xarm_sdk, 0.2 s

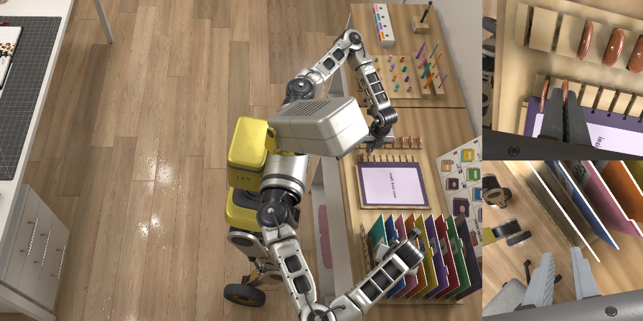R 395 -225 1046, 4 21 -98, 98 -19 0, 20. L 354 286 872, -1 1 -100, 98 21 -1, 3. Base. Camera 46 -707 2310, -10 50 -86, 98 22 1
right.set_servo_cartesian([395.5, -224.9, 1046.0, 180.0, -12.1, 78.9])
right.set_gripper_position(155)
left.set_servo_cartesian([353.6, 285.9, 872.4, -179.6, -0.4, 102.1])
left.set_gripper_position(24)
base.move(0.0, 0.0, 0.0)

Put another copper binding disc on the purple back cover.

right.set_servo_cartesian([395.0, -224.6, 1046.5, 179.9, -12.2, 78.9])
left.set_servo_cartesian([360.4, 271.2, 853.0, -179.8, -0.2, 102.1])
left.set_gripper_position(1)
base.move(-0.1, 0.1, 0.0)
